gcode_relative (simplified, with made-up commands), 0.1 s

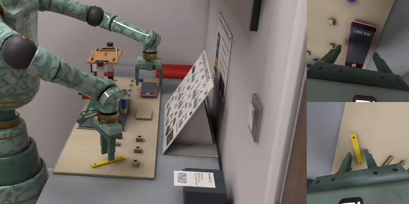R 483 -362 45, 0 0 -100, -57 82 0, 38. L 579 288 51, 0 0 -100, 100 0 0, 96. Base. Camera 656 -1549 741, -3 92 -39, 100 5 4

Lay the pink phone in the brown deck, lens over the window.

T2 G91 G1 X0.2 Y-0.3 Z-5.2
